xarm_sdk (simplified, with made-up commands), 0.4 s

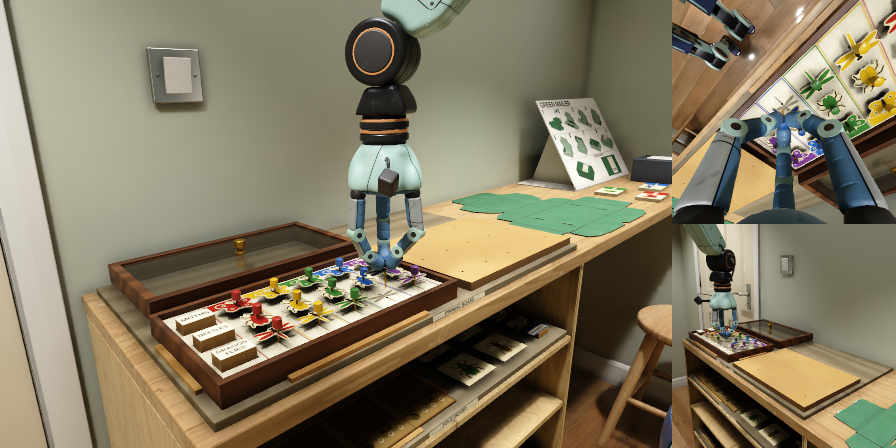R 358 147 87, -1 0 -100, 96 28 -1, 5, tips 0 -10 146, 8 5 146, -11 6 146. Base. Camera -35 561 291, 74 -62 -27, -65 -76 -3
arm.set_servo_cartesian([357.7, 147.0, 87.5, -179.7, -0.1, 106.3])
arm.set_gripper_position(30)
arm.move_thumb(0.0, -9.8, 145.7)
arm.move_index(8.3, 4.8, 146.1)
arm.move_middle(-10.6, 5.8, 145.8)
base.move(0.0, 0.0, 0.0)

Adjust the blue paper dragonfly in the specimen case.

arm.set_servo_cartesian([355.1, 146.3, 80.5, -182.0, 1.2, 105.3])
arm.set_gripper_position(0)
arm.move_thumb(0.0, 3.9, 137.7)
arm.move_index(-9.7, -5.2, 134.1)
arm.move_middle(7.5, -3.8, 133.8)
